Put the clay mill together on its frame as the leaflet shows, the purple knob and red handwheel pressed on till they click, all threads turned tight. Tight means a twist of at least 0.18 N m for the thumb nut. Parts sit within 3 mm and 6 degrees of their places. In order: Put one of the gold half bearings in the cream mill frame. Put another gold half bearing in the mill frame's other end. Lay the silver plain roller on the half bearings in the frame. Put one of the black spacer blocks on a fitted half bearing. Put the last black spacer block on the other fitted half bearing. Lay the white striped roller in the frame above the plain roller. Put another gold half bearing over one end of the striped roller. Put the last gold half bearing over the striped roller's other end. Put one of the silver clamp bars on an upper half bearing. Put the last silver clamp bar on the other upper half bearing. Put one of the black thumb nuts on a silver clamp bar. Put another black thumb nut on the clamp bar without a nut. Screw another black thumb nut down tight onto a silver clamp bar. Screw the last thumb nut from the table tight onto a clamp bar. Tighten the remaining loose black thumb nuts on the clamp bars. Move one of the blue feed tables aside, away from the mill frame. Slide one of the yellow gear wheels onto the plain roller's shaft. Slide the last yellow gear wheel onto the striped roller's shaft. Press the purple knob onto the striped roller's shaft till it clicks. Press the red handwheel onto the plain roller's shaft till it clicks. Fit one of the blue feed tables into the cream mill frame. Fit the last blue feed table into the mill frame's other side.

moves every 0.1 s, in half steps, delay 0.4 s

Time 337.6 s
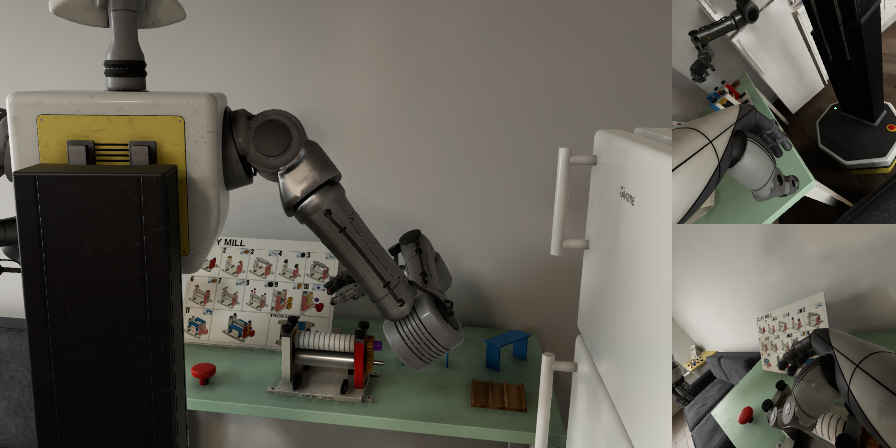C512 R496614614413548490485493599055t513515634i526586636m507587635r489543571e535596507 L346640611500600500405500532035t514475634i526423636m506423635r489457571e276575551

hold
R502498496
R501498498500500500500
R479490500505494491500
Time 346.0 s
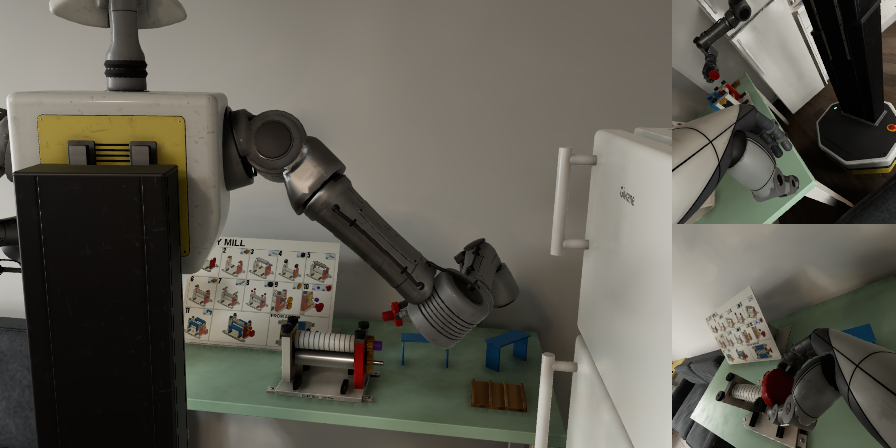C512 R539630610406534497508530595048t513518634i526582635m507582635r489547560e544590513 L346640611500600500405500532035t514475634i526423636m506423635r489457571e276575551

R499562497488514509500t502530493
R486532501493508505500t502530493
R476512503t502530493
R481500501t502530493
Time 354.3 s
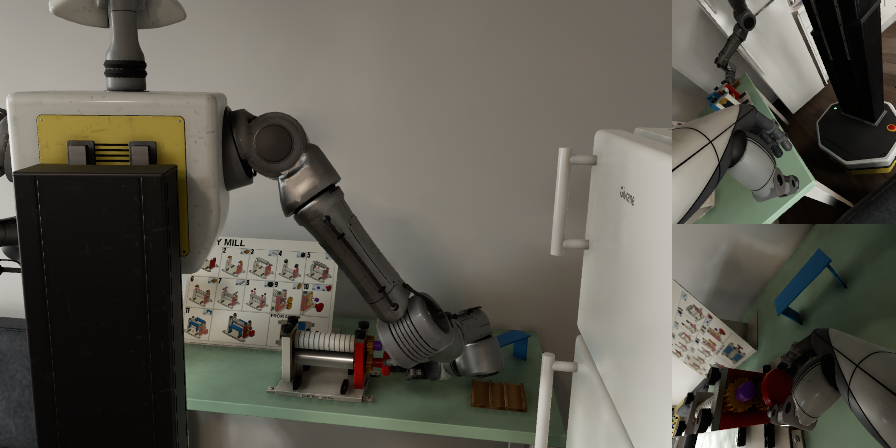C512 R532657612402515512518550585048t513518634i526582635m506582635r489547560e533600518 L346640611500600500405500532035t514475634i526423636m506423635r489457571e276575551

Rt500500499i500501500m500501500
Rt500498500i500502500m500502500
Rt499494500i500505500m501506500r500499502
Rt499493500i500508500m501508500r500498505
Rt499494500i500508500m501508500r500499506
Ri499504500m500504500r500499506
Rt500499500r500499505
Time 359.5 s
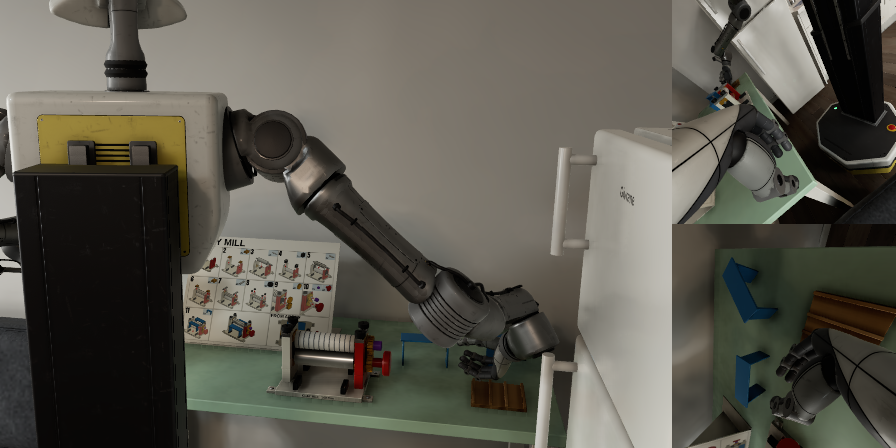C512 R578649613430509571538589526031t515528634i525574635m506575635r489576631e546587511 L346640611500600500405500532035t514475634i526423636m506423635r489457571e276575551

R546504525490534510500
R546502525492534511500
R547500527493534512500
R547504527494534511500
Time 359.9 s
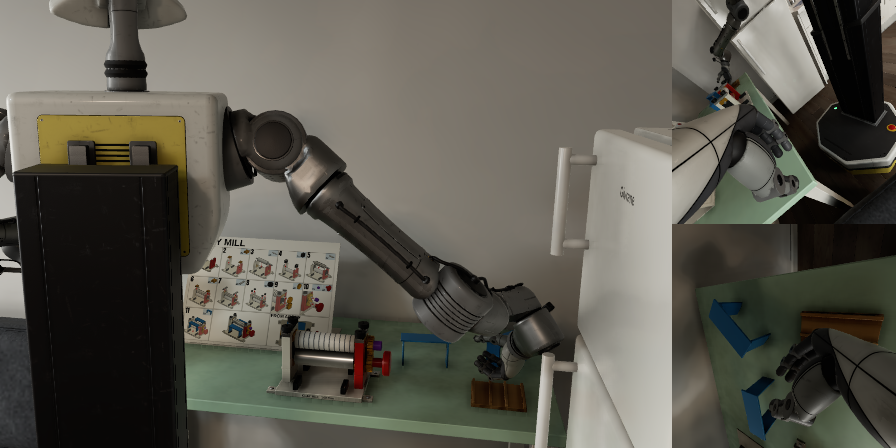C512 R587650618445509583535593512034t514525634i525575636m506575636r489576631e548585513 L346640611500600500405500532035t514475634i526423636m506423635r489457571e276575551

R548504528496534512500
R547504527498534512500
R547502527498536512500
R547502527499536511500
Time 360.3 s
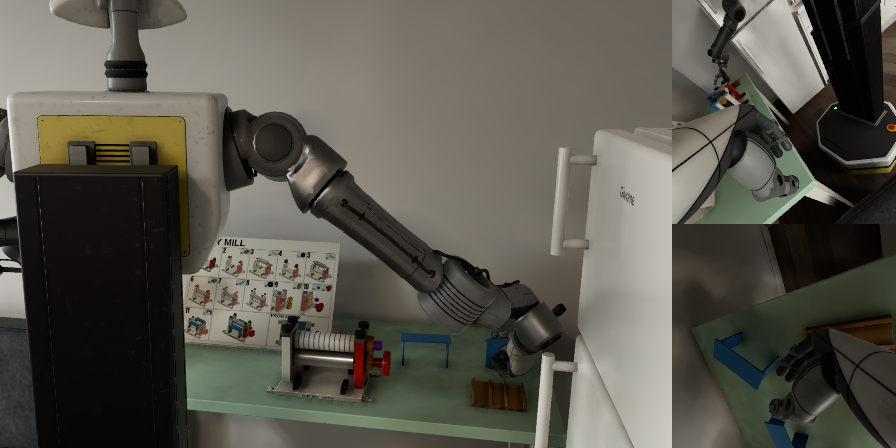C512 R599651624467511594527596498034t514525634i525575636m506575636r489576631e550584519 L346640611500600500405500532035t514475634i526423636m506423635r489457571e276575551

R548502528500536509500
R547504530501534510500
R540504526501530510500
R527504521501522507500
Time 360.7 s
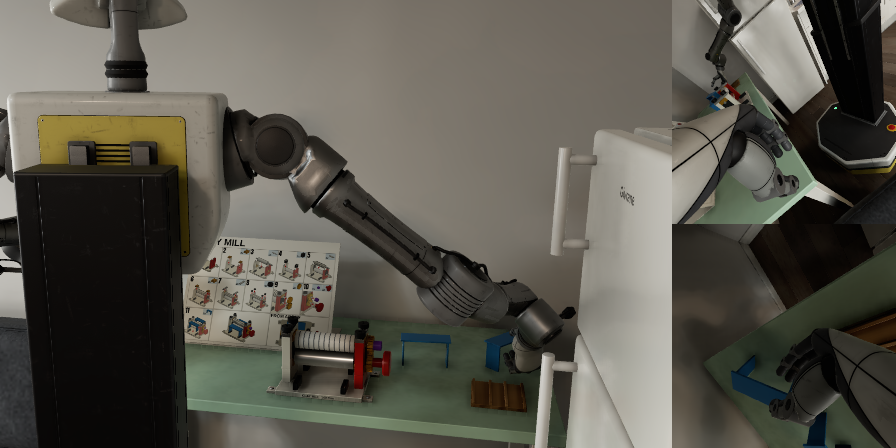C512 R610652631490511599517598491034t514525634i525575636m506575636r489576631e550584527 L346640611500600500405500532035t514475634i526423636m506423635r489457571e276575551

R516508517500516504500
R503512515501510503500
R497508510
R496502503500502500500
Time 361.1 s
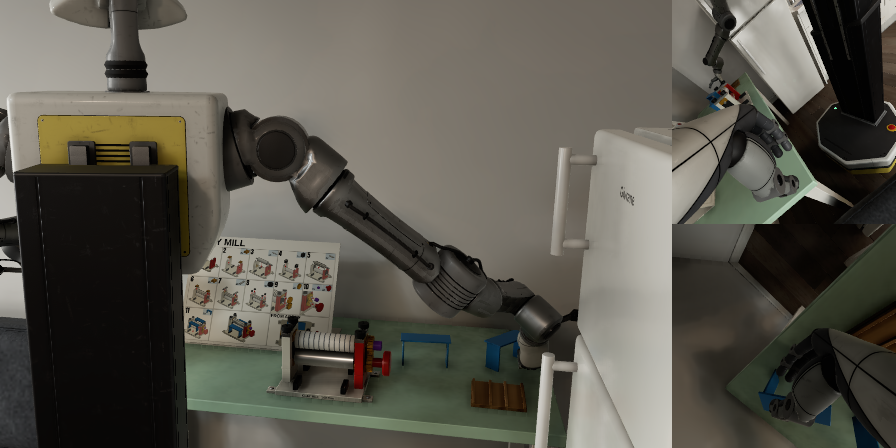C512 R621653637513510599507599489034t514525634i525575636m506575636r489576631e550585539 L346640611500600500405500532035t514475634i526423636m506423635r489457571e276575551

hold
hold
R493496505i500498500m500498500r500499500
R486496513t501504501i500494500m500495500r500495500
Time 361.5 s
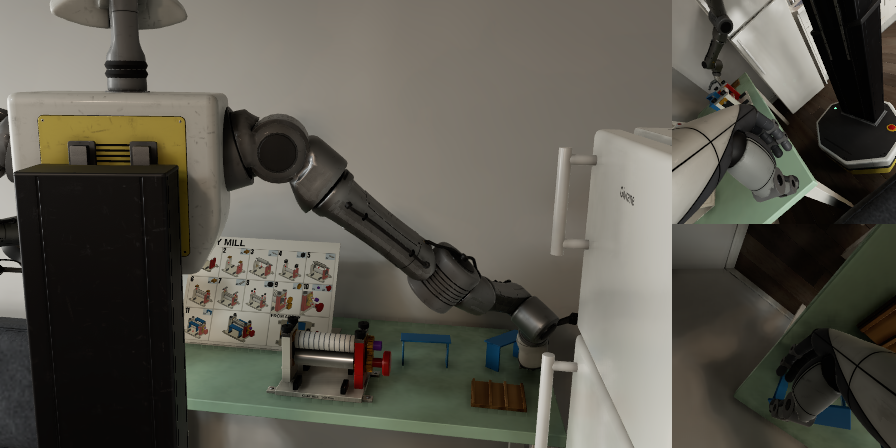C512 R624656641520510597503599489034t514525634i525575636m506575636r489576631e548585546 L346640611500600500405500532035t514475634i526423636m506423635r489457571e276575551

R480498521i500494500m500494500
R475498525t501505500i500494500m500494500r500495500
R475498525t501506500i500494500m500494500r500495500
R481498519t501505500i500494500m500494500r500495500
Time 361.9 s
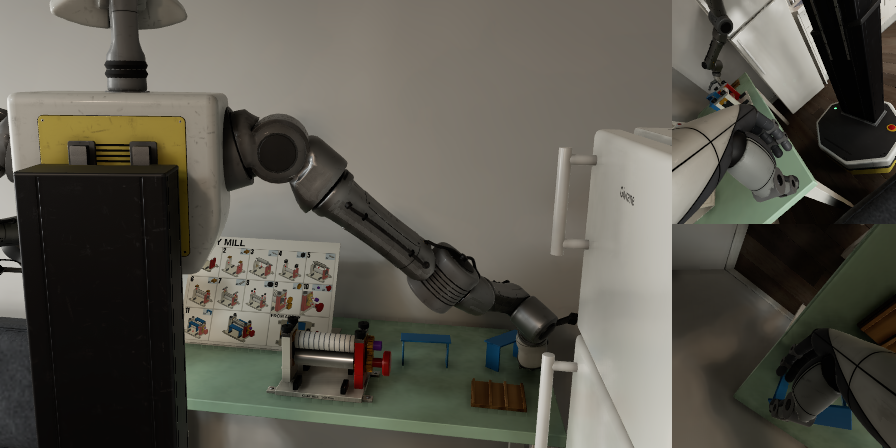C512 R623656641521510597503599489033t514525634i525575636m506575636r489576631e548585545 L346640610500600500405500532035t514475634i526423636m506423635r489457571e276575551

R483496514t501505500i500494500m500494500r500495500
R487496511t501505500i500493500m500494500r500495500
R493498505t501505500i500493500m500494500r500495500
Rt501505500i500493499m500494499r500495500
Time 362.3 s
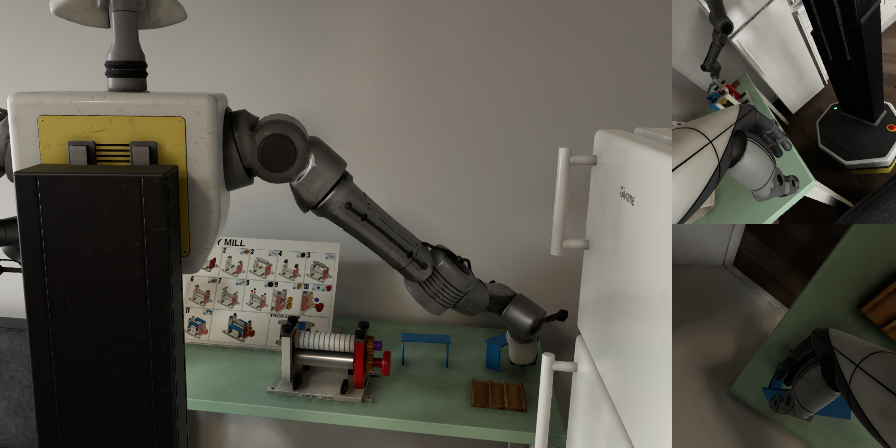C512 R618656647521510597503599489017t516532635i525566636m506566636r489568631e546587547 L346640611500600500405500532035t514475634i526423636m506423635r489457571e276575551

Rt501505500m500495499r500495500
Rt500502499m500499499r500494500
Rt502517493i498490496m500496497r500492500
Rt504532485i496482492m499491495
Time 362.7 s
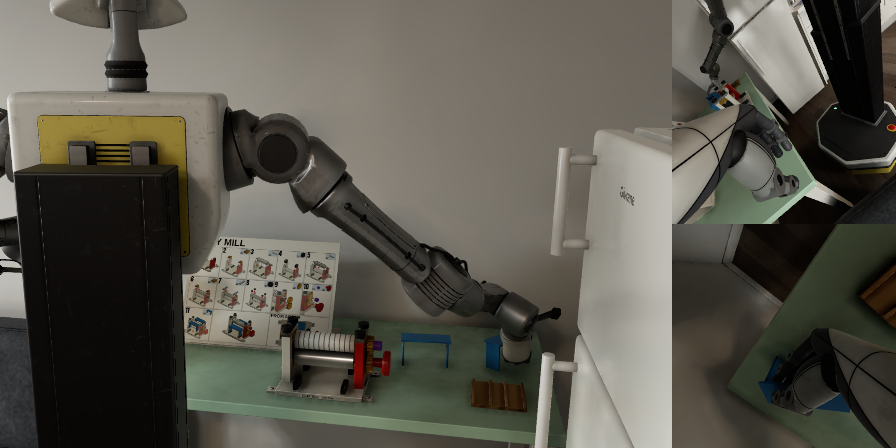C512 R617656649521510597503599489005t516538635i525559636m506559636r489563631e546588547 L346640611500600500405500532035t514475634i526423636m506423635r489457571e276575551

Rt506541477i494476487m499488493r500492496
Rt505539478i496474486m499489494r500491496
Rt505538479i498472485r500495497
Rt504537479i495473486
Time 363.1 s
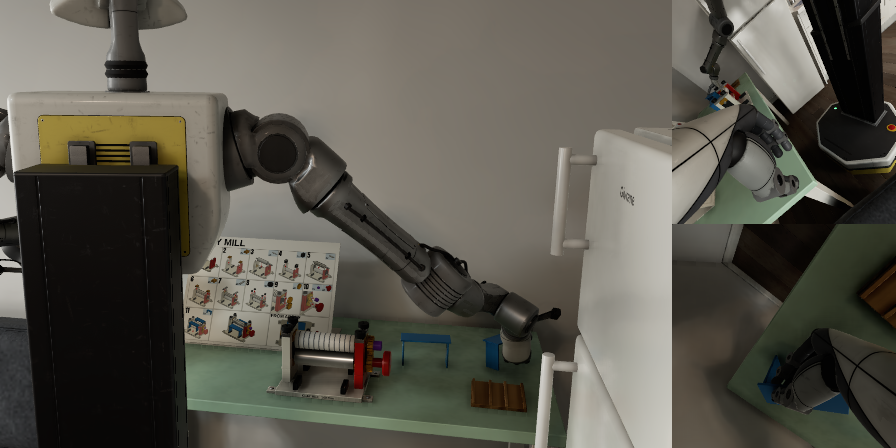C512 R616656649521510597503599489000t517540634i525556636m507557635r489556632e546588547 L346640611500600500405500532035t514475634i526423636m506423635r489457571e276575551

Rt504538479i495474486r500493497
Rt504538479
R497496496t504538479
Rt504538479i495474486
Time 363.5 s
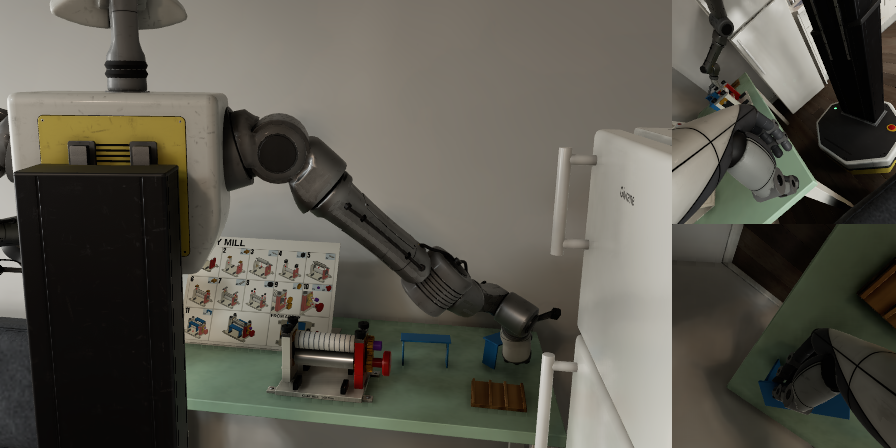C512 R617656649521510597503599489000t517543633i524557636m505556634r488554632e546588547 L346640611500600500405500532035t514475634i526423636m506423635r489457571e276575551

Rt504538479r501492496
Rt504537479
Rt503537479
Rt503537479m501490495
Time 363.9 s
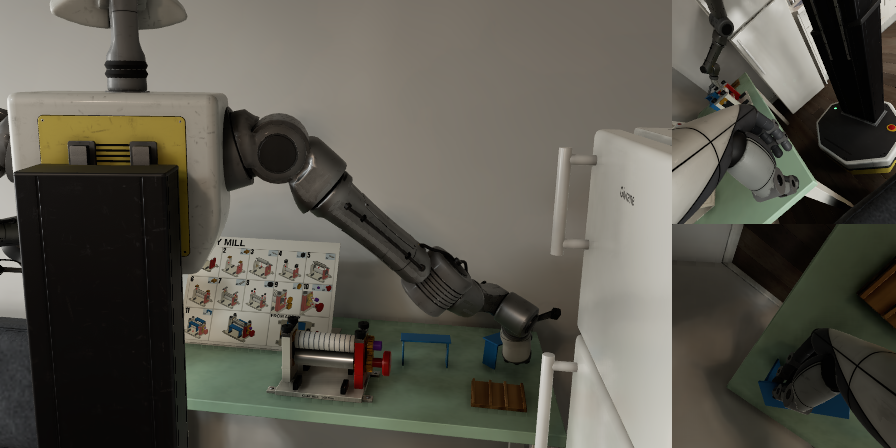C512 R616656649521510597503599489000t517543633i524557636m505556634r488554632e546588547 L346640611500600500405500532035t514475634i526423636m506423635r489457571e276575551

R496484498t503537479
R496464500t503537480
R483448502497494501500t503537480m498490495e518484467
R459442509494482499500t503537480e524478463
R438446514492472498500t503537480e524476468
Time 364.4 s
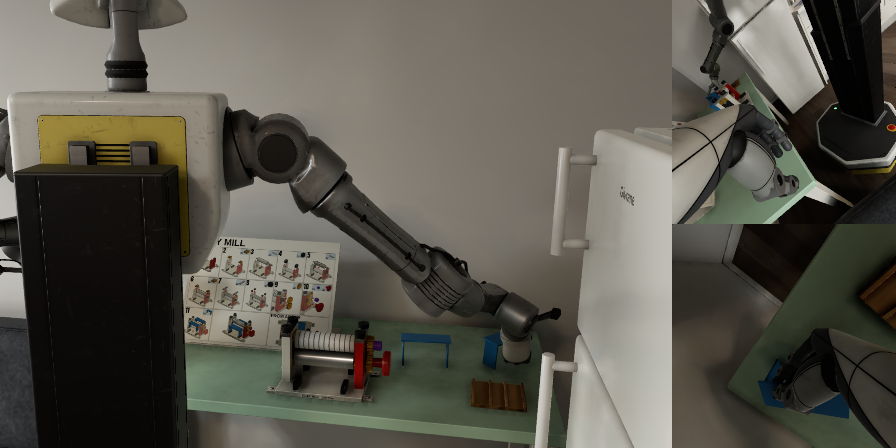C512 R616655649521510597503599489000t517542633i524556636m508556635r488554632e546588546 L346640611500600500405500532035t514475634i526423636m506423635r489457571e276575551

R426456519491468500500t503537480e522476480
R421460524490464501500t503537480
R421462524491462500500t502537480
R423458525493462501500t502537480r501491496
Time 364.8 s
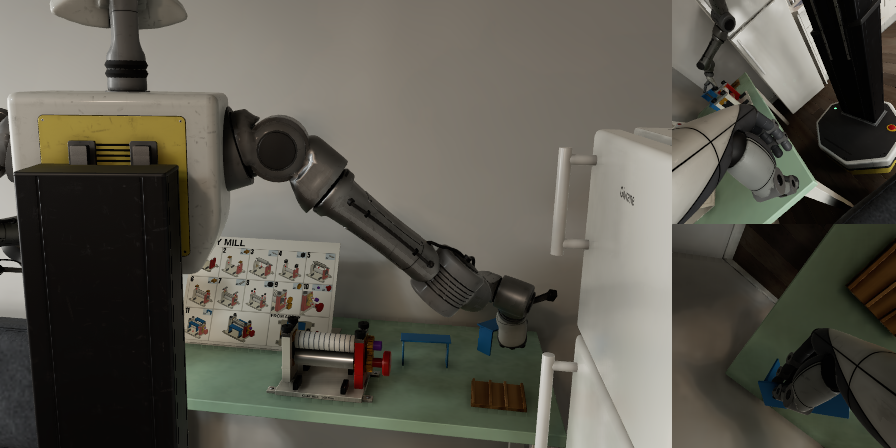C512 R610646651513514598505599486000t517542633i524556636m507556635r488554632e549585540 L346640610500600500405500532035t514475634i526423636m506423635r489457571e276575551

R424454523493462501500t502537480
R424454523493462501500t502537480
R423454525493462501500t502537480r500491495
R423454525495462502500t502537480
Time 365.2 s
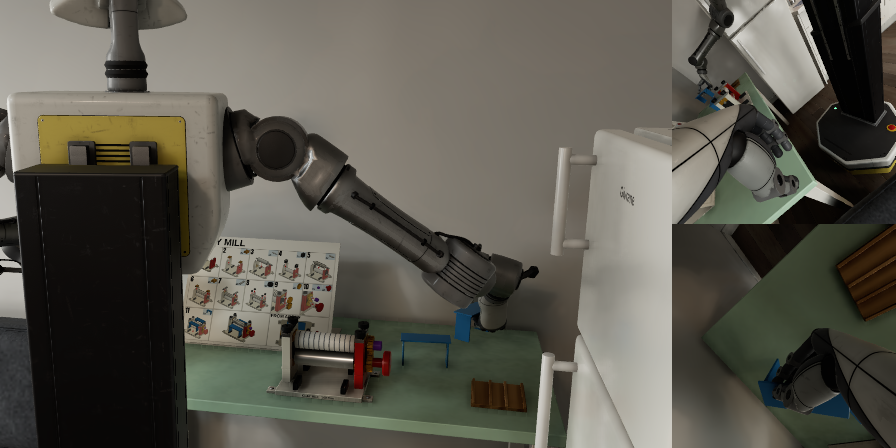C512 R593638656488521597509598480000t517542633i524556636m506555635r488554632e554580537 L346640611500600499405500532035t514475634i526423636m506423635r489457571e276575551

R424454523495462502500t502537480
R426454524497462501500t502537480m499491495
R425454525497462501500t502537480
R426456524496462503500t502537480
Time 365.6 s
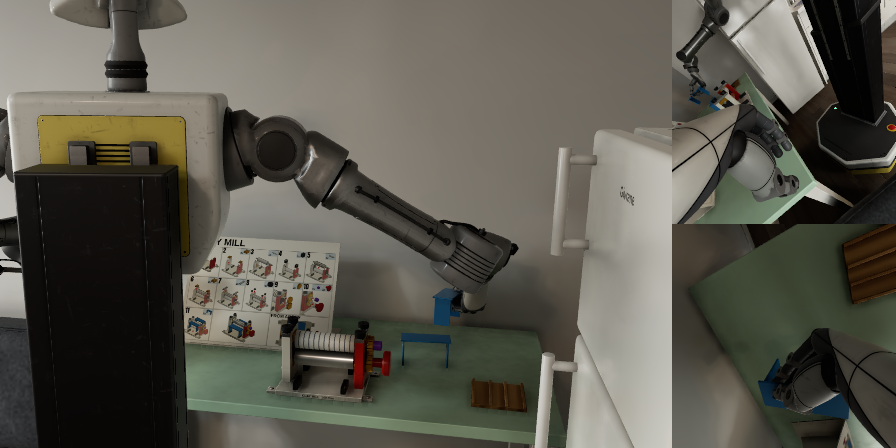C512 R574628661461526588515596478000t517542633i524556636m506555635r488553632e557573540 L346640611500600500405500532035t514475634i526423636m506423635r489457571e276575551

R426456524496462503500t501537480
R427456526499462502500t501537480
R427456526499462502500t501537480
R428462520498462504500t501537480m500491496
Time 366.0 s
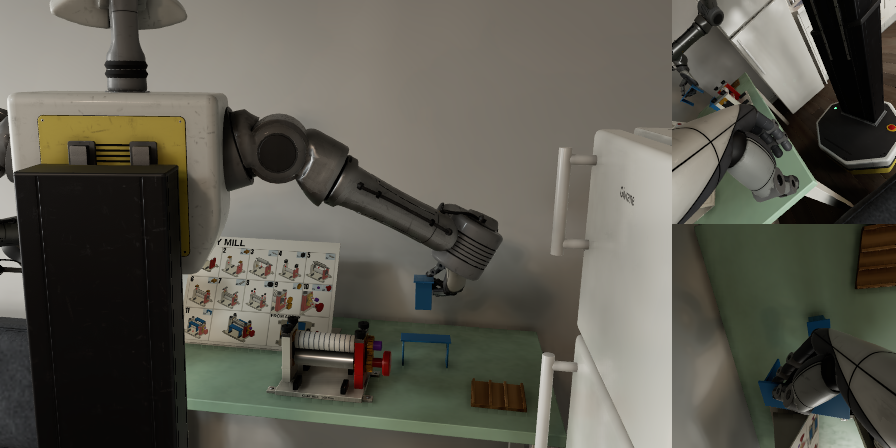C512 R560621665441528576519596479000t517542633i524556636m506555635r488553632e558570545 L346640611500600500405500532035t514475634i526423636m506423635r489457571e276575551

R432472513498462504500t501537480
R436492502501462503500t501537480
R440514486503462504500t501537480
R444530472502464505500t501537480r501491495
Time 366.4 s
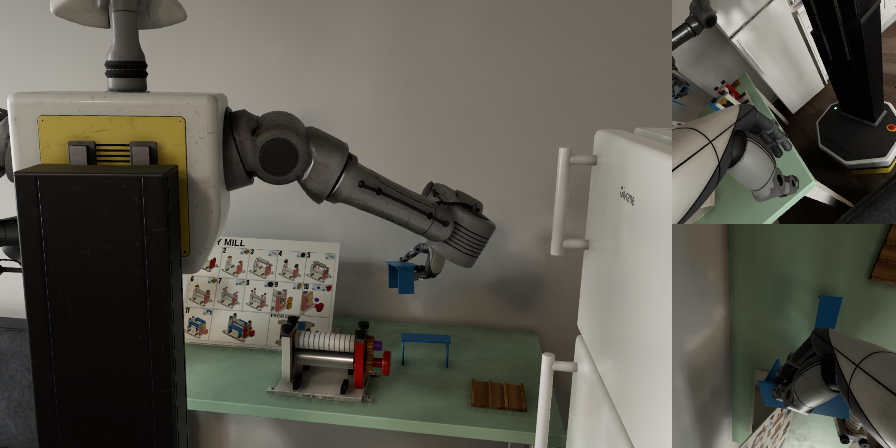C512 R544612670423528557523596483000t517542633i524556636m506555635r488553632e558567556 L346640611500600500405500532035t514475634i526423636m506423635r489457571e276575551

R448538465500464504500t500537480
R448542465500464504500t500537480
R447542467502464505500t500537480
R447542467502464505500t500536480
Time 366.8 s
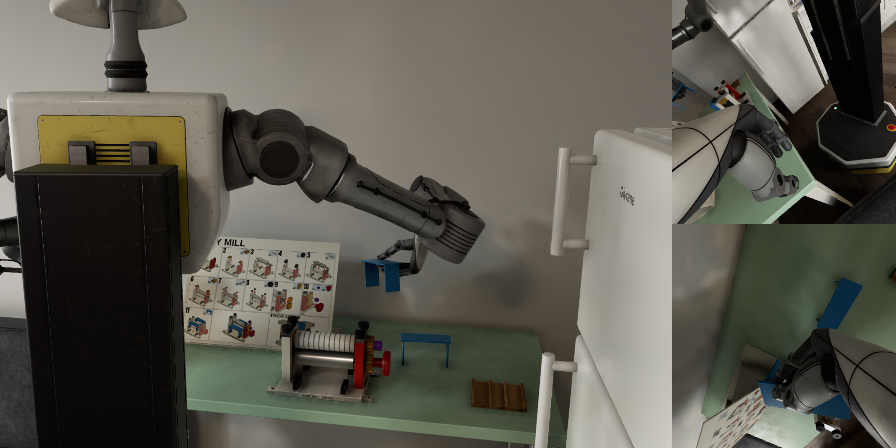C512 R528614667408526530524597491000t517542633i524556636m506555635r488553632e554568565 L346640611500600500405500532035t514475634i526423636m506423635r489457571e276575551

R447542467502464505500t500536481
R447542467502464505500t500536481
R447540467502464505500t500537480
R446540466501466507500t500537481m500492496
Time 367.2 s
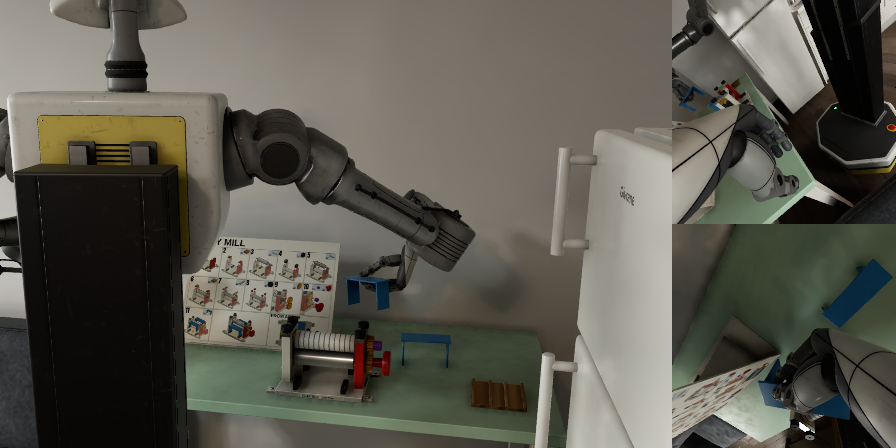C512 R518622660403522508522597497000t517542633i524556636m506555635r489553631e551572567 L346640611500600500405500532035t514475634i526423636m506423635r489457571e276575551

R446542466502466508500t500537481
R447542467502466508500t500536481
R447542467502466508500t499537481
R453538465502470505500t499537481
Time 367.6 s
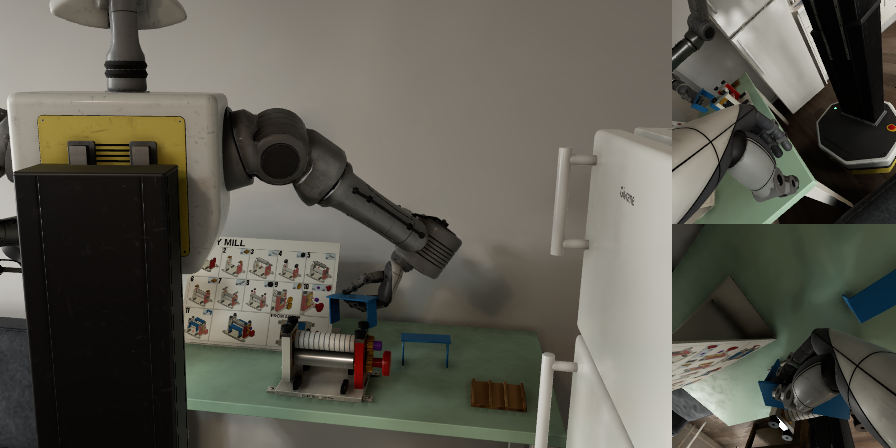C512 R506633651404517479516599504000t517542633i524556636m506555635r489553631e544578572 L346640611500600500405500532035t514475634i526423636m506423635r489457571e276575551

R464534462503478504500t499537481
R478526465501488503500t499537481
R488520468t499537481
R494512477500498500500t499537481
